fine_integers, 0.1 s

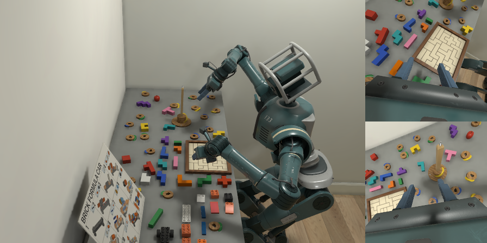R 417 -176 198, 61 -6 -79, -11 -99 0, 59. L 418 234 116, 24 -66 -71, -94 -34 0, 62. Base. Camera 525 1710 1135, -1 -87 -50, -100 -1 3
41731,-17626,19799,29392,-1660,10003,5858,41803,23426,11584,20910,-14717,8664,6153,0,0,0

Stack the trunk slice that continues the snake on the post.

42614,-22448,18285,29297,-1514,10285,5858,41796,23423,11560,20918,-14721,8657,6153,-1,1,0
